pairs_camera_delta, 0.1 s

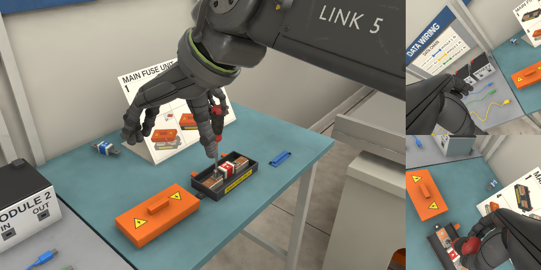R 35 -56 883, 35 88 34, -84 13 53, 27, tips 13 20 104, 17 59 105, 4 59 105, -10 54 103, -23 55 92. L -34 7 422, 1 86 52, 89 23 -40, 81, tips 13 10 103, 18 -89 104, 3 -90 105, -11 -90 102, -24 -88 86. Base. Camera 648, -1 -86 -51

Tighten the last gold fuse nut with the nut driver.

R: position x=+0 y=+0 z=+1 rotation rx=+0.3 ry=+29.6 rz=+17.7 grip=-15 thumb thumb_x=+2 thumb_y=+15 thumb_z=-4 index index_x=-1 index_y=-12 index_z=-3 middle middle_x=+0 middle_y=-4 middle_z=-1 ring ring_x=+0 ring_y=+0 ring_z=+0 little little_x=+0 little_y=+0 little_z=+0 | L: position x=+0 y=+0 z=+0 rotation rx=+0.0 ry=+0.0 rz=+0.1
